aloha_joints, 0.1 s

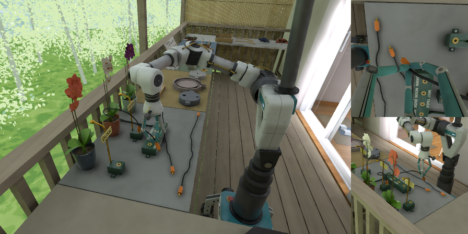R joints 114 7 -102 77 -69 85 -86, 529 125 177, -5 2 -100, 88 -47 -5, 2, tips 0 -7 198, 7 1 201, -8 1 201. Torso joints 253. Base. Camera 318 805 757, 15 -83 -54, -98 -20 4
[1.996, 0.128, -1.780, 1.335, -1.196, 1.481, -1.497, 0.01, 0.000, -0.007, 0.198, 0.007, 0.001, 0.201, -0.008, 0.001, 0.201, 0.253, 0.000, 0.000, 0.000]

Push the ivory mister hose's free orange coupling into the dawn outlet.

[2.084, 0.177, -1.857, 1.476, -1.356, 1.442, -1.407, 0.01, 0.000, -0.003, 0.197, -0.008, -0.004, 0.195, 0.008, -0.004, 0.195, 0.253, 0.000, 0.000, 0.000]
